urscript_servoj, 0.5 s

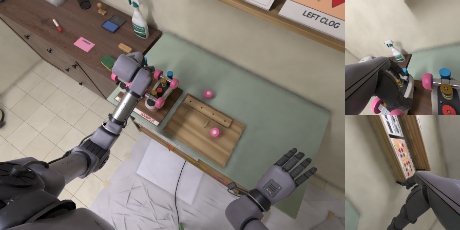R joints -26 0 136 123 21 -151, 444 -256 299, 75 -49 -44, 58 16 80, 96, tips 15 -12 123, 26 105 124, 5 106 125, -16 106 122, -40 102 103. L joints 10 14 104 -10 -78 43, 530 401 218, 14 -3 -99, -76 -65 -9, 60, tips 14 -9 124, 24 -84 126, 5 -84 125, -11 -40 66, -27 -38 59. Torso joints 602. Base. Head 33 69. Camera 207 30 869, 30 20 -93, 54 -84 0
servoj([-0.4609, 0.0073, 2.3730, 2.1544, 0.3654, -2.6355]) # right
rq_move(0) # right
set_thumb([0.015, -0.012, 0.123]) # right
set_index([0.026, 0.105, 0.124]) # right
set_middle([0.005, 0.106, 0.125]) # right
set_ring([-0.016, 0.106, 0.122]) # right
set_little([-0.040, 0.102, 0.103]) # right
servoj([0.1711, 0.2362, 1.8186, -0.1708, -1.3683, 0.7589]) # left
rq_move(96) # left
set_thumb([0.014, -0.009, 0.124]) # left
set_index([0.024, -0.084, 0.126]) # left
set_middle([0.005, -0.084, 0.125]) # left
set_ring([-0.011, -0.040, 0.066]) # left
set_little([-0.027, -0.038, 0.059]) # left
set_torso([0.602])
set_base([0.000, 0.000, 0.0000])
set_head([0.5745, 1.2011])

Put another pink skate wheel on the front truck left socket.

servoj([-0.4609, 0.0055, 2.3728, 2.1535, 0.3642, -2.6361]) # right
servoj([-0.0428, 0.3481, 2.0619, 0.2738, -1.1571, 0.4060]) # left
rq_move(95) # left
set_thumb([0.015, -0.009, 0.124]) # left
set_middle([0.005, -0.085, 0.126]) # left
set_ring([-0.012, -0.040, 0.065]) # left
set_head([0.5719, 1.2002])
